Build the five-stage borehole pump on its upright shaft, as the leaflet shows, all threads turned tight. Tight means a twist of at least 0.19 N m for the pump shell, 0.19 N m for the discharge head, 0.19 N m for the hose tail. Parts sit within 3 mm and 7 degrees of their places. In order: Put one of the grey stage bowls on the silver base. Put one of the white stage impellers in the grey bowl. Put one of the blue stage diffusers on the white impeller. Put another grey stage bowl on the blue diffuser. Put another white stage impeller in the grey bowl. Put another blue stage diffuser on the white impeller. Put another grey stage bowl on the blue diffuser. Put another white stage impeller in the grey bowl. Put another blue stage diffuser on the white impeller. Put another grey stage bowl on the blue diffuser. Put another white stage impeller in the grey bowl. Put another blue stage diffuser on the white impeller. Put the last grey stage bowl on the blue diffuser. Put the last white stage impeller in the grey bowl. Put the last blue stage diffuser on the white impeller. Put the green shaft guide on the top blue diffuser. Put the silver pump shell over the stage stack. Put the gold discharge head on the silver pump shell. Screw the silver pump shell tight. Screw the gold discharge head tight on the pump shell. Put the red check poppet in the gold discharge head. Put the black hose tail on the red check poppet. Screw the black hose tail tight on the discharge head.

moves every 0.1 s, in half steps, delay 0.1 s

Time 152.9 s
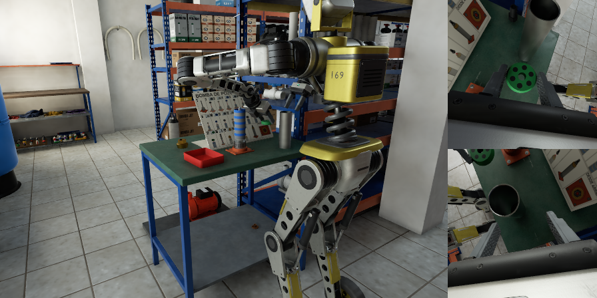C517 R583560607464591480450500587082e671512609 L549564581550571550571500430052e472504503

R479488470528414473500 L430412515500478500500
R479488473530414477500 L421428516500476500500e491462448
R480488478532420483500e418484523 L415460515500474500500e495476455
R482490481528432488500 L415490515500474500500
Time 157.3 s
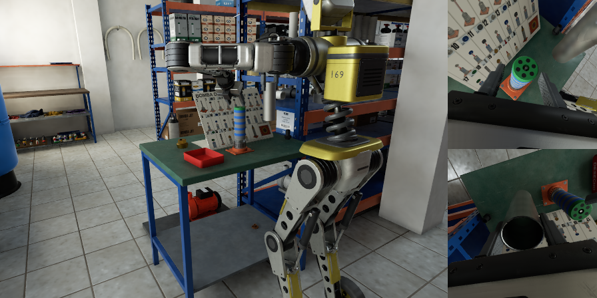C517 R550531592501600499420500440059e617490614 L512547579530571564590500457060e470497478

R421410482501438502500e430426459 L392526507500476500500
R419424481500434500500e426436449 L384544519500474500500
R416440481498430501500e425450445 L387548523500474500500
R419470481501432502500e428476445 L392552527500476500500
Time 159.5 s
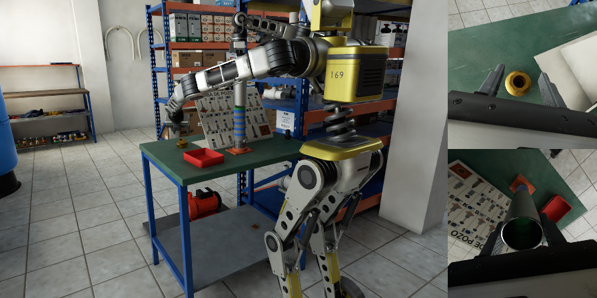C517 R519515585500600500495500400059e588477595 L447587605502570571600500497060e476522506

hold
hold
R502508499 L500512500500498500496
R502520499 L501526497500494500500
R502526499 L501536497500492500500
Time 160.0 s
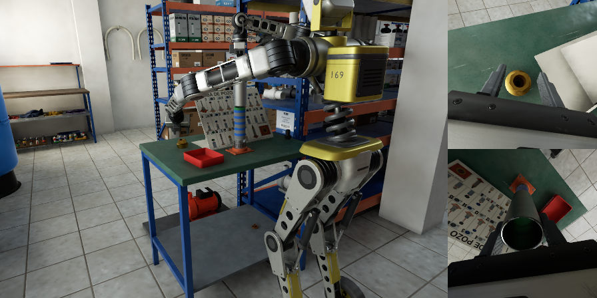C517 R519518585500600500495500400059e589478595 L447590605501570571600500499056e477523507

R500528500 L501538497500494500500
R500542500 L502534499
R501556502 L502526499
R502568499 L500512500
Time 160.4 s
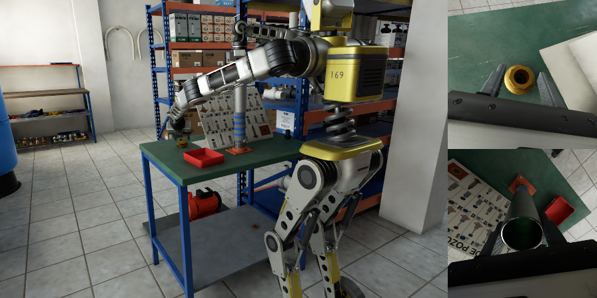C517 R519527585500600500495500400059e589483598 L447597605499570571600500502056e479527508

R502572499 L500504500498500501478
R502576499
R500576500
R500574500
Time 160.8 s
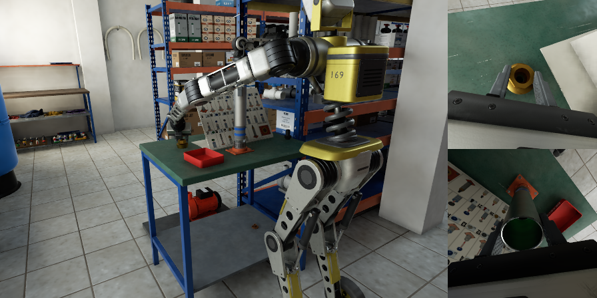C517 R519544585500600500495500400059e590491600 L447598605498571570600500502039e479527509

R500568500 L500496500
R500552500 L499476503
R502536499 L499454503
R502522499 L498438501
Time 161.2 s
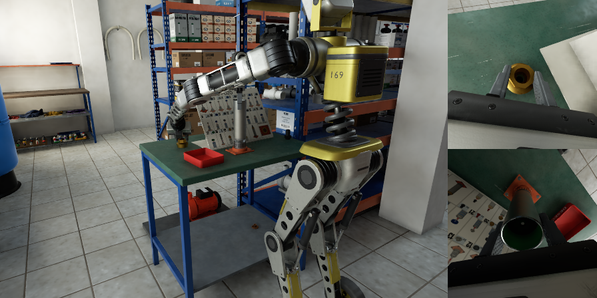C517 R519556585500600500495500400059e589497600 L447594605498571570600500502039e477524508

R502516499 L501444497
L502464499502500499500
R502502499 L502484499
hold
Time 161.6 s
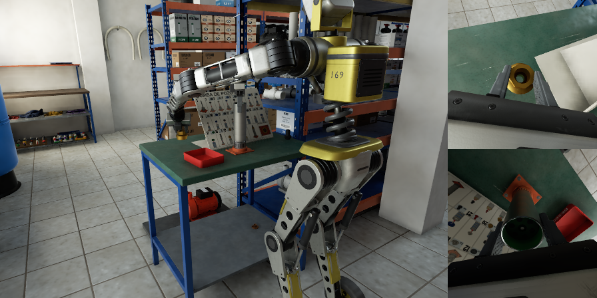C517 R519558585500600500495500400059e589498600 L447586605499571570600500502039e475519505

hold
R500498500
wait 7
R500498500500508500505
R502500499500548500500
